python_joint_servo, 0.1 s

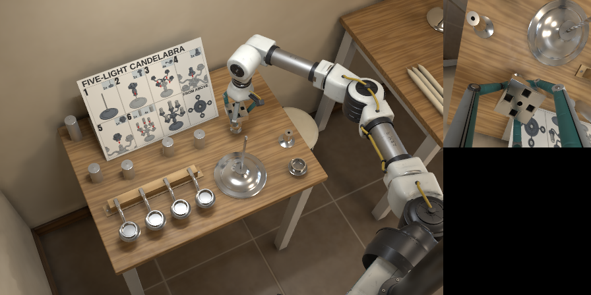R joints 81 40 -87 50 -94 82 131, 684 -334 84, 0 0 -100, 50 86 0, 27, tips 0 -17 199, 17 10 199, -19 11 199. Torso joints 360. Base. Camera 100 443 1552, 32 -39 -86, -73 -69 4
arm.servo_j([1.417, 0.702, -1.511, 0.881, -1.648, 1.431, 2.279])
arm.gripper.move(0.027)
arm.move_thumb(0.000, -0.017, 0.199)
arm.move_index(0.017, 0.010, 0.199)
arm.move_middle(-0.019, 0.011, 0.199)
torso.move(0.360)
base.move(0.000, 0.000, 0.000)

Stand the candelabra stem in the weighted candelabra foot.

arm.servo_j([1.504, 0.728, -1.524, 0.932, -1.624, 1.509, 2.303])
arm.gripper.move(0.012)
arm.move_thumb(0.000, -0.001, 0.194)
arm.move_index(-0.003, -0.002, 0.191)
arm.move_middle(0.003, -0.003, 0.190)
torso.move(0.363)
